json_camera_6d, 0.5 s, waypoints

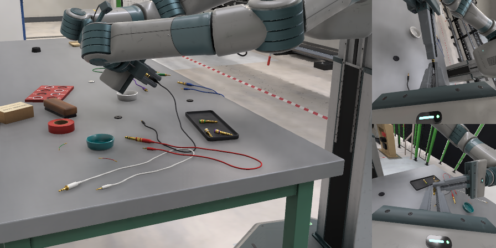R -105 -128 1242, 74 54 -40, -52 9 -85, 14. L -80 -108 1219, 34 19 92, 56 -83 -4, 7. Base. Camera 387, 1 -95 -32
{"right": {"position": [-0.105, -0.128, 1.242], "rotation": [0.421, -0.838, -0.346, -0.520, 0.089, -0.849], "gripper": 0.014}, "left": {"position": [-0.080, -0.108, 1.219], "rotation": [-0.754, -0.532, 0.385, 0.562, -0.826, -0.041], "gripper": 0.007}, "base": [0.000, 0.000, 0.000]}

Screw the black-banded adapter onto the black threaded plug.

{"right": {"position": [-0.106, -0.128, 1.242], "rotation": [0.248, -0.774, -0.583, -0.622, 0.335, -0.708], "gripper": 0.008}, "left": {"position": [-0.080, -0.109, 1.218], "rotation": [-0.752, -0.528, 0.395, 0.561, -0.827, -0.037], "gripper": 0.000}, "base": [0.000, 0.001, 0.001]}
